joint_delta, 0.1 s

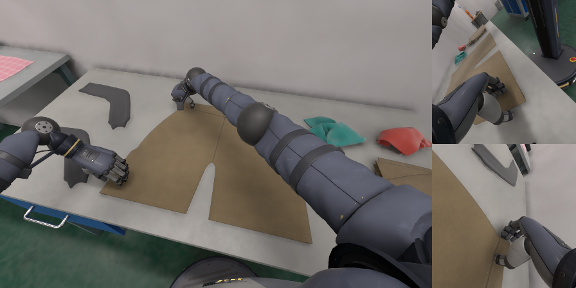R joints 72 -8 -60 16 60 -40 -38, 779 -20 817, 27 -21 -94, 64 77 1, 44, tips 15 16 124, 20 77 126, 4 74 125, -12 75 122, -28 78 109. L joints 48 52 -54 87 105 -88 -88, 462 250 816, -2 -5 -100, 42 91 -5, 44, tips 15 -15 125, 21 -74 126, 4 -74 125, -12 -75 122, -27 -78 109. Torso joints 652. Base. Head -12 52. Camera 122 -16 1357, 60 -13 -79, -21 -98 0

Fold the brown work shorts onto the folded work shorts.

R496502499500500500499492t500504500i501494500m500495500r500495500l500496500 L497498499497502502498490t500495500i500506500m500505500r500505500l500504500 B500500500 E500500
